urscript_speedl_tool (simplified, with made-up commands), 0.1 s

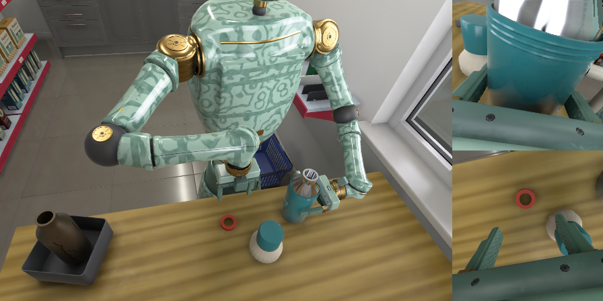R 56 631 417, 0 100 1, 97 0 26, 76. L 274 728 464, -97 18 -19, -19 0 98, 93. Base. Camera 817, 4 73 68, 100 -5 0

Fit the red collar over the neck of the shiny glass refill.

right: speedl(in_tool([0.002, -0.007, 0.231, -0.03, 0.00, -0.09]), a=5)
right: rq_move(78)
left: speedl(in_tool([0.000, 0.000, 0.000, 0.00, 0.00, 0.00]), a=5)
left: rq_move(53)
set_base([0.000, 0.000, 0.00])
